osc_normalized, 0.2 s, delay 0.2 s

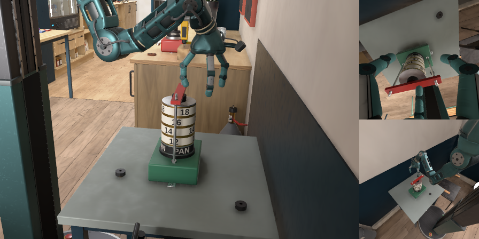R 480 -67 299, -1 -1 -100, -76 -65 1, 105, tips 0 -64 153, 52 30 153, -50 29 153. Base. Camera 471 -1029 561, -6 93 -36, 100 8 4

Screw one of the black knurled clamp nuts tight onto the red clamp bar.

[0.170, -0.236, -0.073, -0.001, 0.001, -0.173, -0.01, 0.000, 0.033, 0.000, -0.040, -0.026, 0.000, 0.019, -0.011, 0.000, 0.000, 0.000, 0.000]
